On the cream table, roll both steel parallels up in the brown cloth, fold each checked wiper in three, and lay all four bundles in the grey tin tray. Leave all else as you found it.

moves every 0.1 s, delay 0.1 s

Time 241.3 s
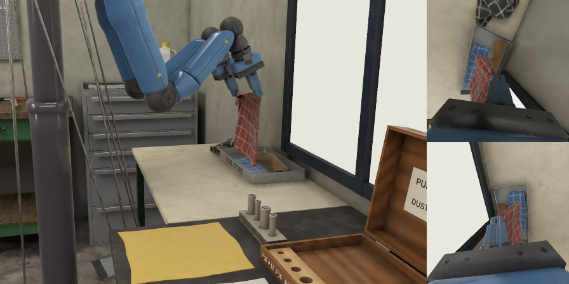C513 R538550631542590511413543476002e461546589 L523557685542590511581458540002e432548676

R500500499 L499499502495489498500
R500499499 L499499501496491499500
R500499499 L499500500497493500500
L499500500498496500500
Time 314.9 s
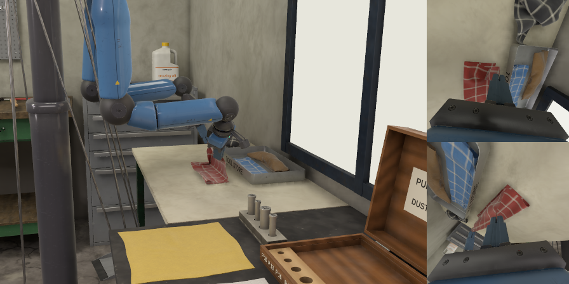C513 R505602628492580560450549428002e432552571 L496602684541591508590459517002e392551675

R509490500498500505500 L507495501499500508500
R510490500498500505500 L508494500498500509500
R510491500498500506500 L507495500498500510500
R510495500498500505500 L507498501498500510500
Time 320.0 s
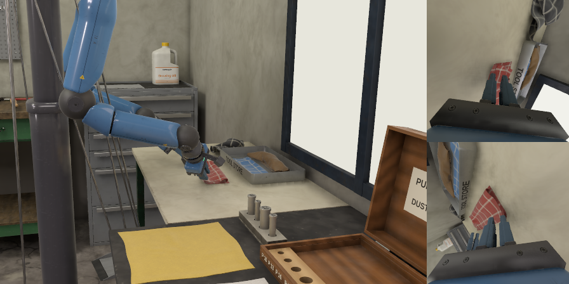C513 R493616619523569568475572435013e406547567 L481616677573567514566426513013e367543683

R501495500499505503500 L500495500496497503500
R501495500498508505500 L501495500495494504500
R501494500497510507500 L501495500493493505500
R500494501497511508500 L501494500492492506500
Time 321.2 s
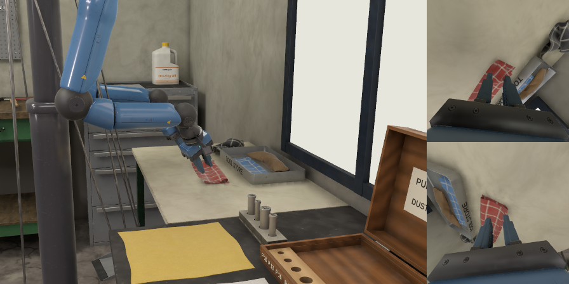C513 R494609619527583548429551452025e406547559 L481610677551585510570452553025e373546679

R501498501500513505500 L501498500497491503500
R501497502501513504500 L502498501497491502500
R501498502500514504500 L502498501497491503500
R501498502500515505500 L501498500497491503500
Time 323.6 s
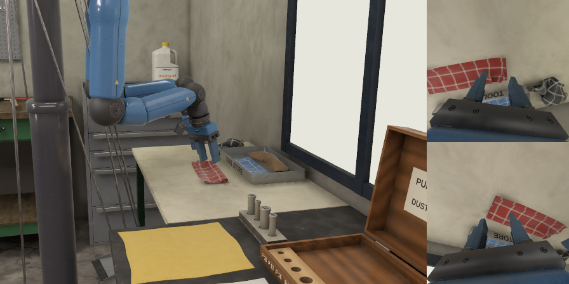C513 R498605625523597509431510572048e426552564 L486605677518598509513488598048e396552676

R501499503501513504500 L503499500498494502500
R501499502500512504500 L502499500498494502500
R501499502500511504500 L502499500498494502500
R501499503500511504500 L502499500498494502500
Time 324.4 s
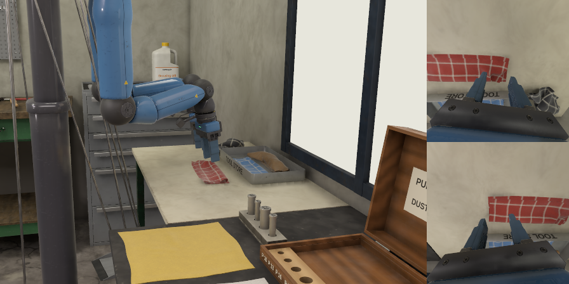C513 R499604627514599503461503592048e433552571 L488604676511599505494495600048e402552676

R500499502500509503500 L502499500498496501500
R500499502501508503500 L502499500498496501500
R501499501501507502500 L501499500499496501500
R501499501500506502500 L501499500499497501500
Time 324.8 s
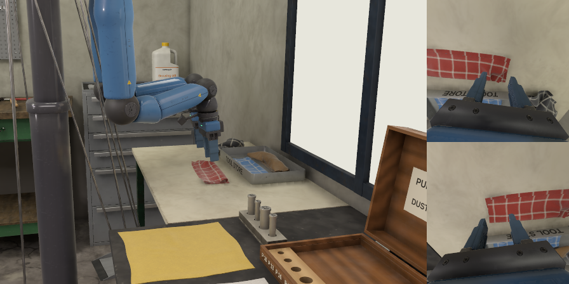C513 R500604628510600502473500596048e435552573 L489604676509600503487498599048e404552676

R500499502500505502500 L500499499499497501500
R500500502500504501500 L501499499499498501500
hold
L500500500500499500500
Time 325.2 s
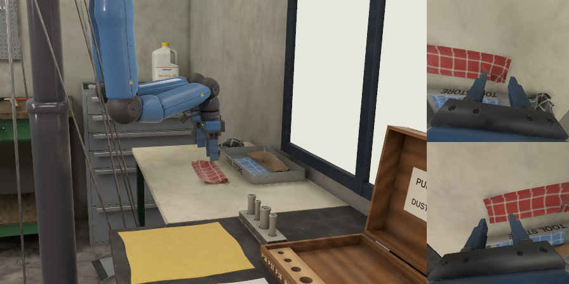C513 R500603628507600502481500598048e437552574 L489604676507600502483499599048e406552676

hold
hold
R501505500500500502503 L501505500499500501503
R502511501499500503500 L503511499499500502500
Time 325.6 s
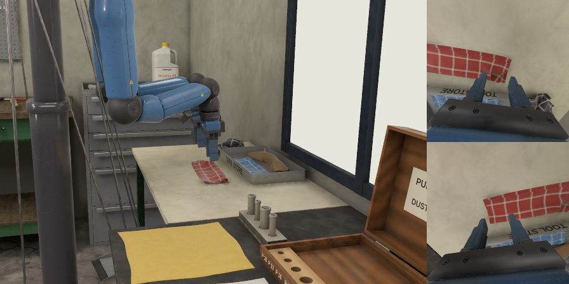C513 R500604628507600502481500598048e437552574 L489604676507600502482499598048e406552676

R503515502499500503500 L505515499499499503500
R503518502499500503500 L506518499499499503500
R503519501499500503500 L505519499499500503500
R502519501500500503500 L503519499499500503500
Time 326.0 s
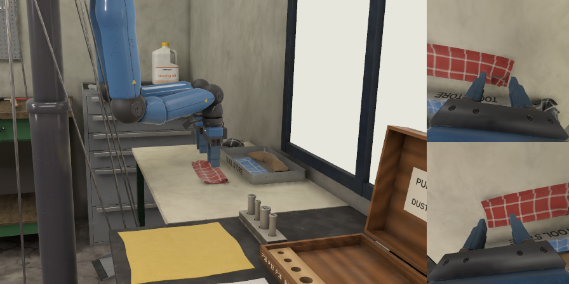C513 R501610629502600500481500598051e439552576 L491610676503600501481500598051e410552676

R501518500 L502517499
R500516500 L501516499
R499514500 L500515500
R499512500 L500512500
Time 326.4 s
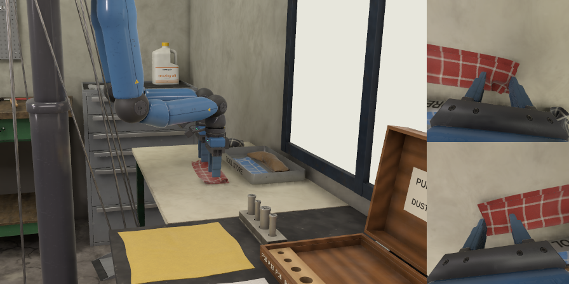C513 R502618629499600500482500598051e441552578 L492618675500600500481500598051e413552676

R500506500 L500506500
L500501500500500500497
R500500500500500500497
R500500500500500500496
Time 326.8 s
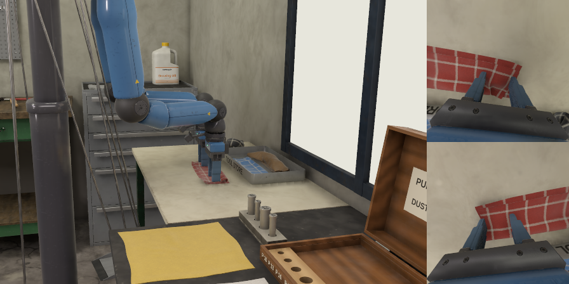C513 R502622629500600500481500598051e441552578 L492622675500600500481500598051e413552676

R500499500500500500509 L499500500500500500496
hold
R500500500 L500500500500500500503
hold
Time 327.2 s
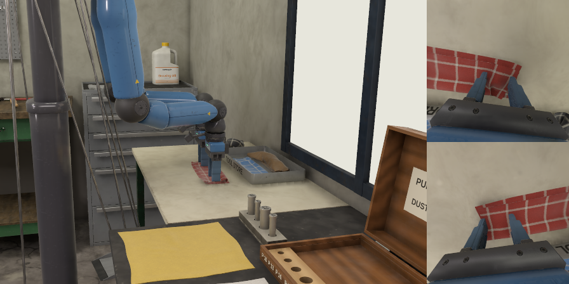C513 R502622629499600500481500598048e441552578 L492622675500600500481500598047e413552676

hold
hold
hold
hold
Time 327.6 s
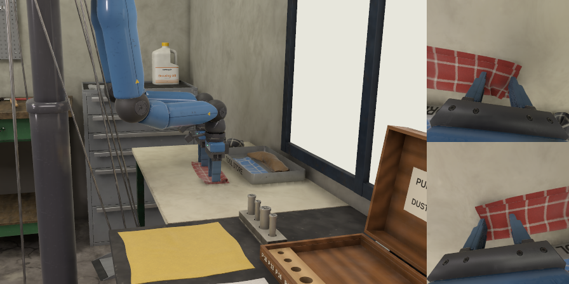C513 R502622629499600500481500598050e441552578 L492622675500600500481500598050e413552676

R500501500
R500503500 L500502500
R500504500 L500504500
R500504500 L500504500
R500504500 L500504500
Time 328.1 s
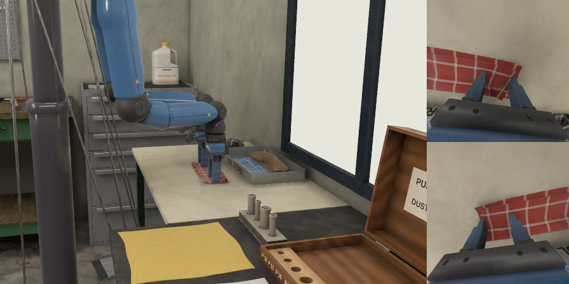C513 R502623629500600500481500598050e442552578 L492623675500600500481500598050e413552676

hold
hold
L500504500
R500504500500500500496 L500504500499500500496
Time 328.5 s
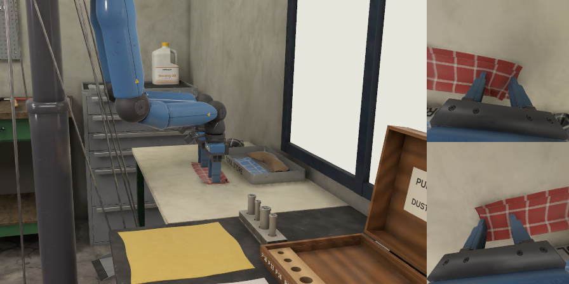C513 R502623629500600500482500598050e442551578 L492623675500600500481500598050e414552676

hold
R500503500
hold
hold
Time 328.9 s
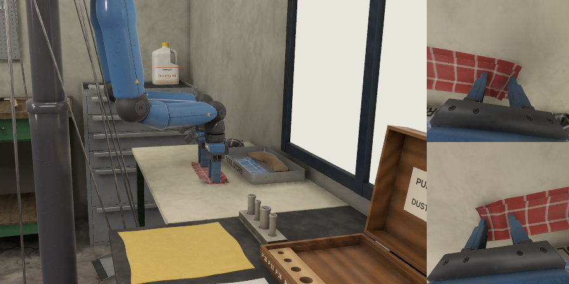C513 R502623629500600499482501598046e442552578 L492623675500600500481500598046e414552676

R500504500
R499504500501500501496 L500504499499500500496
R499504501
R499504502500500501495 L500504498500500500495
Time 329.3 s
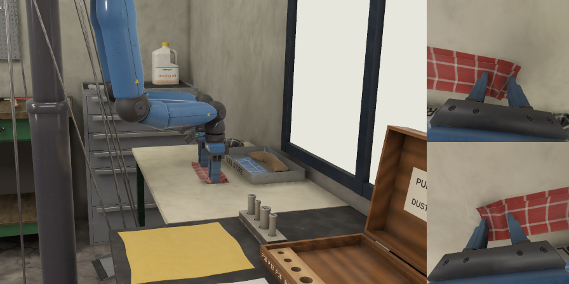C513 R502623629500600500482500598043e442552578 L492623675500600500481500598043e414552676

R499504503 L500504497
R499504503501500500496 L500503497499500500496
R499503502 L500504497
R499504502500500501496 L500504498499500500496
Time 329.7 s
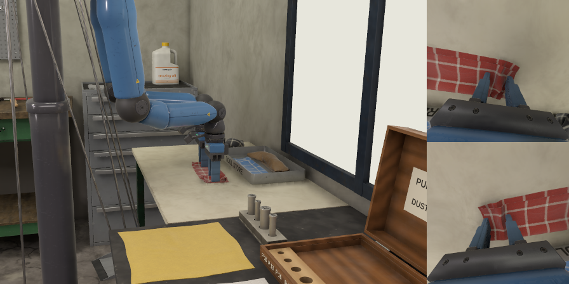C513 R501623630500600500481500598035e442552579 L493623674500600501481500598035e413552675

R499504503 L500504497
R499504503501500501496 L501504497499500501495
hold
R499504502500500500495 L500504498499500500496
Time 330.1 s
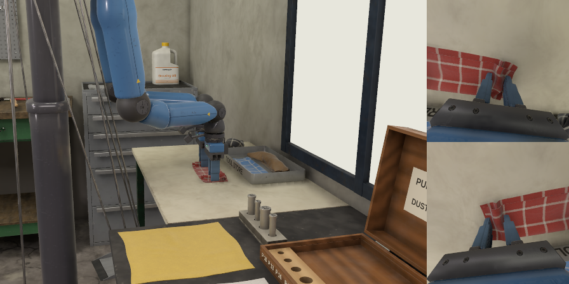C513 R501623631500600500482500598028e443551579 L493623673500600500481500598027e414552675

L500504497
R499504502501500501496 L500504497500500500496
R499504503 L501504497
R499504503500500501496 L501504498499500500495
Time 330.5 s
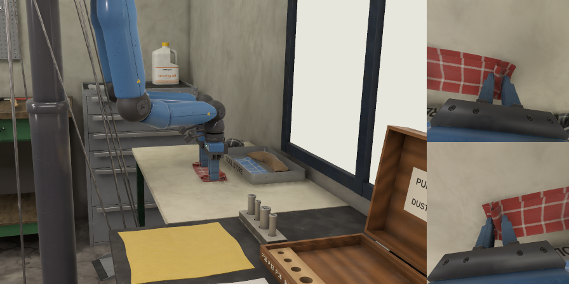C513 R501623632500600500482500598020e443551579 L493623672500600501481499598020e414552675

R499504502 L500504498
R499504502500500500495 L500504498499500500495
R498504502 L500504497
R499504502501500501494 L500504497500500501494
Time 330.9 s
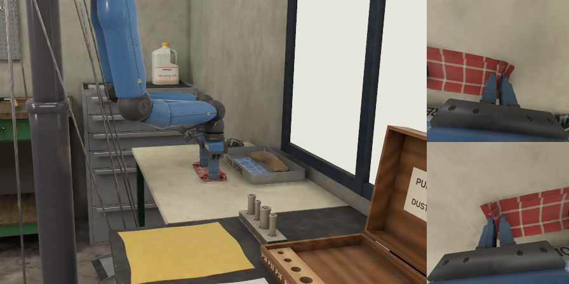C513 R501623633500600499481501598013e443551580 L493623672501600500481500598013e414552675

R499504502501500501494 L501504497500500501494
R499504502500500501495 L501504497
R499504503500500501495 L501504496
R499504503500500500495 L500504496
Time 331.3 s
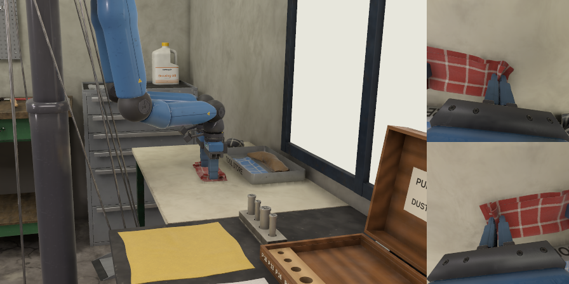C513 R501623634500600500481500598010e443551580 L493623671500600500481500598006e415552675

R499504502
R499504501
hold
hold
R499497501501499501500 L500497500499500500500
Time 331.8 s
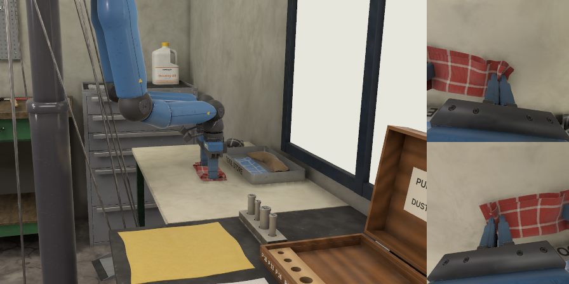C513 R501623635500600499481501598010e444551581 L494623670500600500481500598006e415552675

R500490501 L500490500
R501482501 L501483500499500500490
R502477500 L502477500
R505474501501499499500 L504473500500499499500
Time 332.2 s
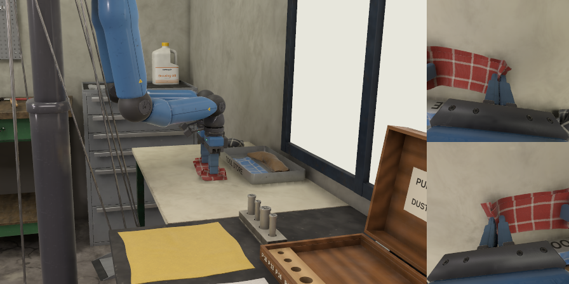C513 R501617635500600500481499598009e443551580 L494617670500600499481501598006e414552675

R508471502501498498500 L506471501501498498500
R511470502500498498500 L509471502501498498500
R514471503500498497500 L511471503501498497500
R516473504501498497500 L513473503501498497500
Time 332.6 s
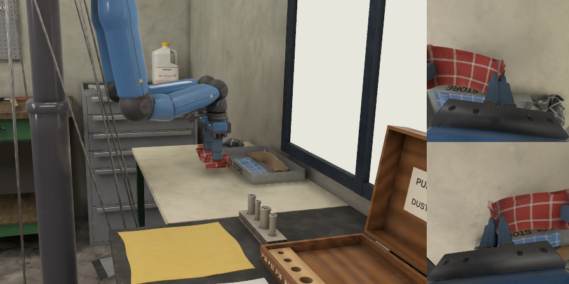C513 R504606635502600501478499598009e444551581 L497606670503600500479501598005e415552675

R517475504501499496500 L515475504501498496500
R520476505501499495500 L518476505502498495500
R522477506501498495500 L520477505502499495500
R525479507502499494500 L524479506502499494500
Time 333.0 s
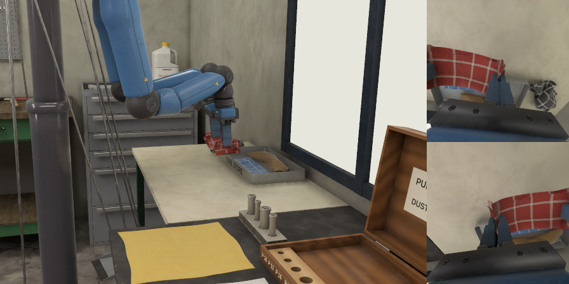C513 R513593637509600503475499597009e448550584 L505593672510599502476500597005e420551675

R527482507502499493500 L526482507502498494500
R528487508502499493500 L527487507502499494500
R528493509502499494500 L527492508502499493500
R529495509502499493500 L528496509502499493500
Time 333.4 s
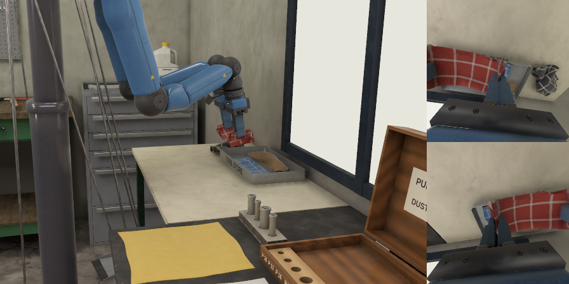C513 R526586640519598506474499596009e454549588 L516586674519598505474500597005e427550675

R530497509502500493500 L530497510502500493500
R532498510502500493500 L532498510502500493500
R532498510502500493500 L532498510502500493500
R530498509502500493500 L531498510502500493500
